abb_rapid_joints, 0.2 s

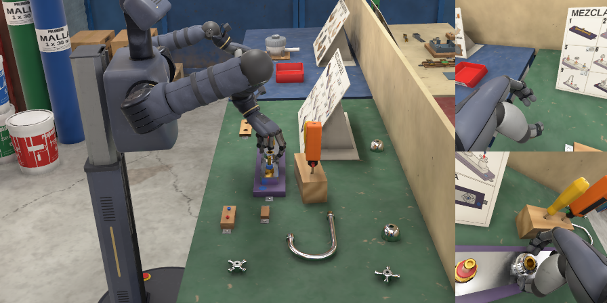R joints 112 11 -117 121 78 -91 148, 427 -59 64, 0 -1 -100, 77 -64 0, 48, tips 15 15 124, 24 78 125, 7 78 125, -10 40 65, -22 40 57. L joints 107 114 -93 123 87 -58 49, 402 459 173, 24 -44 -87, -88 -48 0, 38, tips 15 -21 124, 23 -74 125, 6 -73 126, -10 -41 66, -21 -39 60. Torso joints 655. Base. Camera 281 -1641 838, 1 90 -43, 100 -3 -6
T_ROB_R: MoveAbsJ [112.5,10.9,-117.5,120.9,77.6,-90.8,147.8], vmax, fine, tool0;
T_ROB_R: g_MoveTo 48.1;
T_ROB_R: Set_thumb [15.3,14.8,124.0];
T_ROB_R: Set_index [23.7,77.8,125.1];
T_ROB_R: Set_middle [6.5,77.9,125.2];
T_ROB_R: Set_ring [-10.1,40.4,64.7];
T_ROB_R: Set_little [-21.8,39.6,56.7];
T_ROB_L: MoveAbsJ [106.7,114.2,-93.2,123.3,87.1,-57.7,48.7], vmax, fine, tool0;
T_ROB_L: g_MoveTo 37.7;
T_ROB_L: Set_thumb [15.4,-20.5,124.3];
T_ROB_L: Set_index [23.3,-73.6,124.9];
T_ROB_L: Set_middle [6.3,-72.9,125.6];
T_ROB_L: Set_ring [-9.9,-40.6,65.8];
T_ROB_L: Set_little [-21.4,-39.1,59.7];
Set_torso [655.2];
Set_base [0.0,0.0,0.0];

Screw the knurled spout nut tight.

T_ROB_R: MoveAbsJ [113.4,18.9,-119.2,129.7,62.2,-81.0,129.2], vmax, fine, tool0;
T_ROB_R: g_MoveTo 47.9;
T_ROB_R: Set_thumb [15.1,14.9,124.0];
T_ROB_R: Set_middle [6.5,77.8,125.2];
T_ROB_R: Set_ring [-10.1,39.9,66.0];
T_ROB_R: Set_little [-21.9,39.7,58.5];
T_ROB_L: MoveAbsJ [106.7,114.3,-93.2,123.3,87.1,-57.8,48.6], vmax, fine, tool0;
T_ROB_L: Set_thumb [16.1,-20.7,124.5];
T_ROB_L: Set_ring [-10.0,-40.5,65.0];
T_ROB_L: Set_little [-20.8,-39.2,59.2];
